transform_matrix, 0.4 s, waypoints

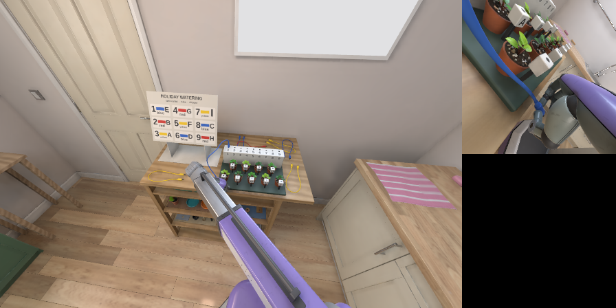R 502 411 916, -10 -12 -99, 40 -92 7, 0, tips 18 36 104, 19 58 104, 7 33 80, -8 30 72, -16 31 63. Base. Head 18 43. Camera 35 199 1686, 70 23 -68, 31 -95 0
matrix: 0.912 0.396 -0.105 0.502 0.384 -0.916 -0.118 0.411 -0.142 0.067 -0.988 0.916; gripper: 0.000; thumb: 0.018 0.036 0.104; index: 0.019 0.058 0.104; middle: 0.007 0.033 0.080; ring: -0.008 0.030 0.072; little: -0.016 0.031 0.063
base: 0.000 0.000 0.000
head: 0.320 0.744

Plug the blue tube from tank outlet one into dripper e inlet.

matrix: 0.925 0.372 0.076 0.496 0.374 -0.928 -0.004 0.413 0.069 0.032 -0.997 0.987; gripper: 0.001; thumb: 0.019 0.049 0.097; index: 0.022 0.044 0.095; middle: 0.007 0.031 0.074; ring: -0.008 0.028 0.066; little: -0.016 0.030 0.059
